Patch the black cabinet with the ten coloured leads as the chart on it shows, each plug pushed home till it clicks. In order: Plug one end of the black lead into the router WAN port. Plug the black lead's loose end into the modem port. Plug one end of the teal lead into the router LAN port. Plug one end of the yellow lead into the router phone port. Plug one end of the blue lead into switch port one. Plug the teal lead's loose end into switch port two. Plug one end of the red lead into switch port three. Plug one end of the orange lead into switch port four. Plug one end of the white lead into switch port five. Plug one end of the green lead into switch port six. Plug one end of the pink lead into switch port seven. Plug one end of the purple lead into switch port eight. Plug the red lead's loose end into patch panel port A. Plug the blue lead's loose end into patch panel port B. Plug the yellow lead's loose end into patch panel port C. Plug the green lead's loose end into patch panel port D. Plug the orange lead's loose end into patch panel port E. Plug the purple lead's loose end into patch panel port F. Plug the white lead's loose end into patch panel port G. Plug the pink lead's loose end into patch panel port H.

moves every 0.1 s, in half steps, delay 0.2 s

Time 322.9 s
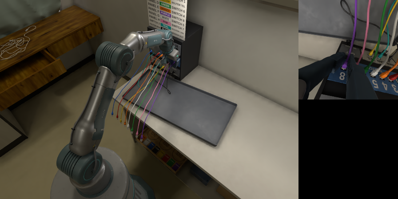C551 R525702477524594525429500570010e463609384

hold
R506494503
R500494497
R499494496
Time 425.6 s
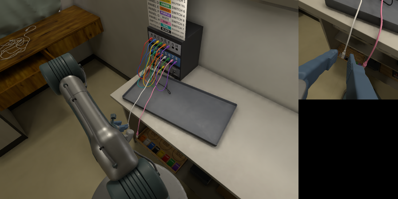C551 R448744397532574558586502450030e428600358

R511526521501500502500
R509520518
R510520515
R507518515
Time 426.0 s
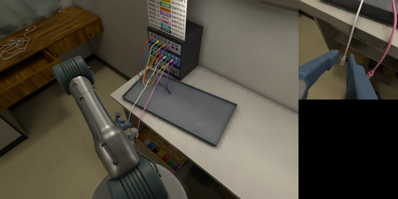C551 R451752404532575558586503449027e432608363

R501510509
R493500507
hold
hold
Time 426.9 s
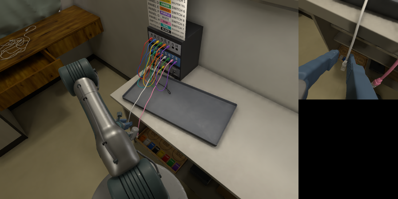C551 R452756408532575558586504449027e433612365

hold
hold
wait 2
R500470496508522509500
R499442491518544517500
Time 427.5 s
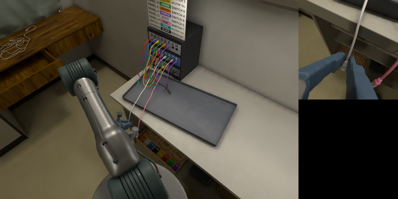C551 R452756408532575558586504449010e433612365

R498430491520554520500
R501432493520554519500
R504434498522552521500
R506434501523552521500
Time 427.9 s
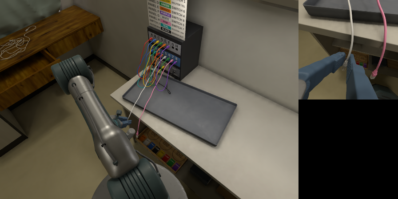C551 R452746406539572557569518430010e431604361

R509434503523552520500
R511432504523552521500
R514434507523550521500
R513436509524550522500
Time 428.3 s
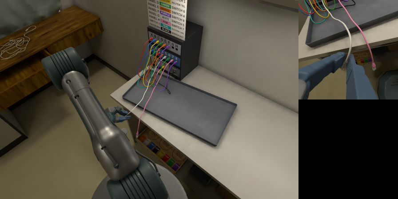C551 R453733407549571551534539414010e432593357

R514436510522552522500
R516438510521552523500
R518440512521550524500
R518440515523550524500
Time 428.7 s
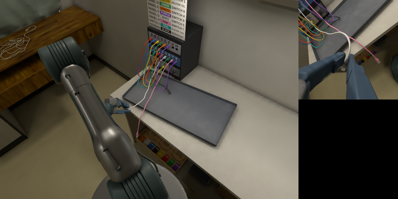C551 R455719409555571543493556417010e437583353

R521436520523550523500
R524436522522550523500
R530436527521550524500
R531434531522550526500
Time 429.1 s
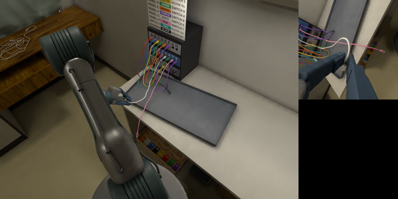C551 R459707413556575534454563437010e444574350

R534434535524550526500
R536436538523550524500
R540442543522548525500
R544446548521548526500
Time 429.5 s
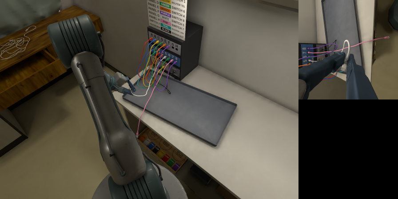C551 R466693420553581526425559470010e454566348

R550456554521550525500
R553468559519550524500
R559480567520548524500
R563488572518544522500
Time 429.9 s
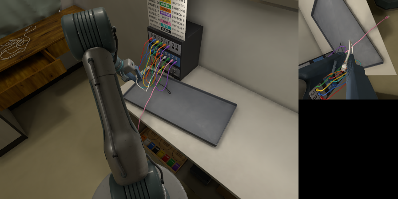C551 R475683431546586521411545509010e464563348

R566490576518540519500
R567492578518536518500
R568492578519532516500
R571492579520528513500
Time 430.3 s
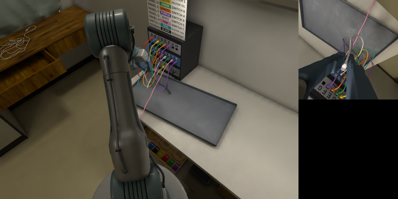C551 R488680446537591518414527544010e474568355

R569494577519524512500
R567496576517520510500
R557500560512512506500
R541502541
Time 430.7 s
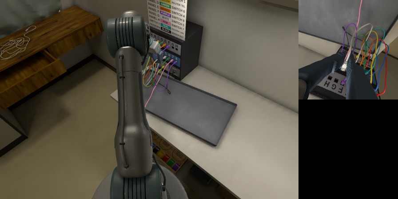C551 R503679464531592522424511564010e483577363

R520500519
R507498505
hold
hold
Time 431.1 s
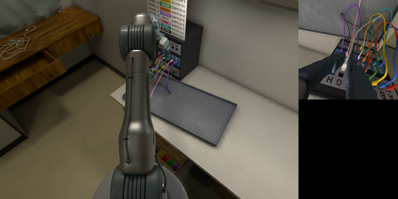C551 R512680474530592524428505569010e488585368

hold
hold
R510494508497502503500
R519492518496502504500
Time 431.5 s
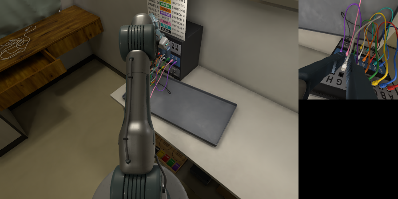C551 R512680474530592525428505569010e488585368

R520496519
R515498513499500501500
R508496506
R508496503
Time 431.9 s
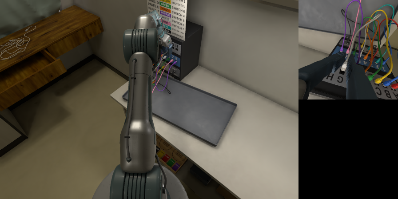C551 R516680477529593522428506569010e490590371

R507496502
R507496505
R507496505
R507496502
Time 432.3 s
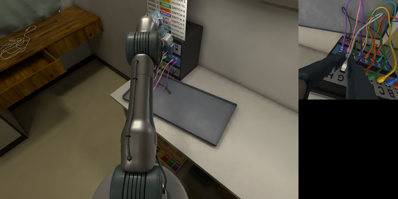C551 R517680479528593522428506569010e491593372

R506496500
hold
hold
hold
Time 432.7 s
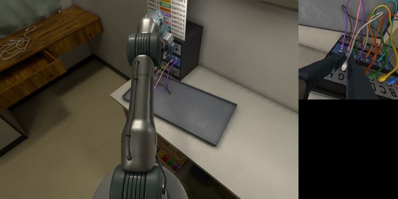C551 R518680480528593522428506569010e491595373

R506496503
R508496506
R512496508
R515496510
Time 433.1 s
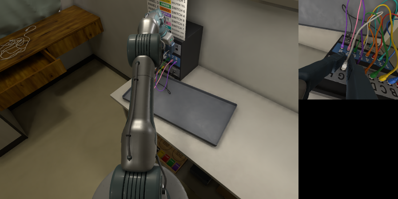C551 R519680480529593522428506570010e491596373

R514496509
hold
hold
R511494509
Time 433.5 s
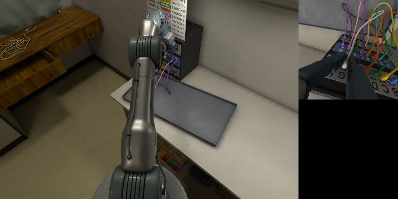C551 R520680481528593521428506570010e492599374

R512494510
hold
hold
R507494504
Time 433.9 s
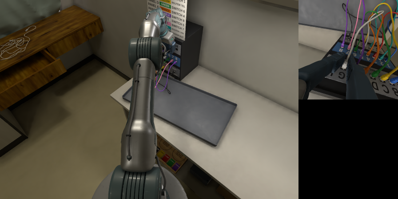C551 R520680481528594521429506570010e492600375

R500494497
R499494496
hold
hold
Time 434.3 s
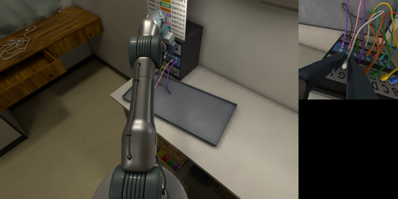C551 R520680481528593522428506569010e492598374

R502494496503500500510
R502494496503500500506
hold
hold
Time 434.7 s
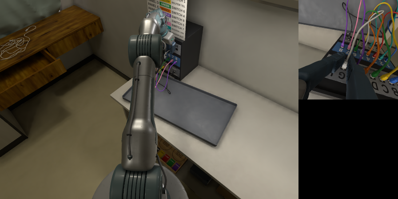C551 R520680481528593523428505569011e492597374

R499494496
R495484494
R490470490
R484448485
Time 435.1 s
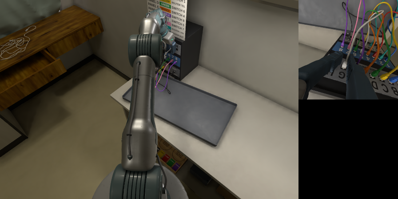C551 R520680481528593523428505569016e492596373

R475438476497500500514
R461462449490494498500
R445500420482488495500
R439520404476484491500
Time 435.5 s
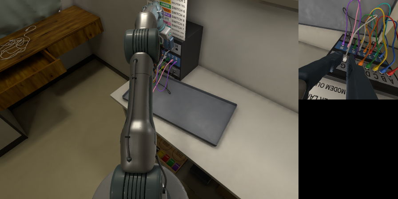C551 R515670478528593522428506569016e490590371

R440526402473480489500
R444530402472476489500
R445532402472474487500
R448532403472470484500
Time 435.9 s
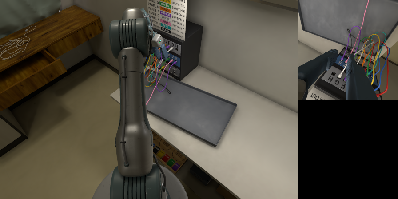C551 R503674459533594510420522556030e483578364

R449532403472466480500
R451534403472462479500
R452534406472458478500
R458534411470454476500
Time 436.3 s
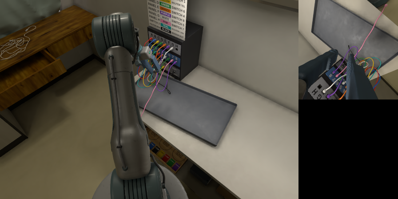C551 R492682439543590501414541531030e475572358

R461534415470450476500
R465532418471448476500
R467528421473448477500
R468528425473450478500
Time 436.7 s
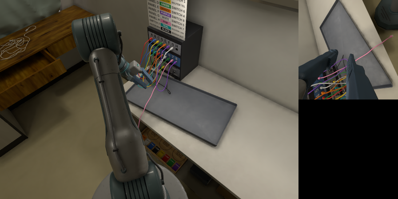C551 R483689421559581501419558490030e464569354

R472528430473450477500
R473530434472448478500
R473530438472448479500
R475530442472448480500
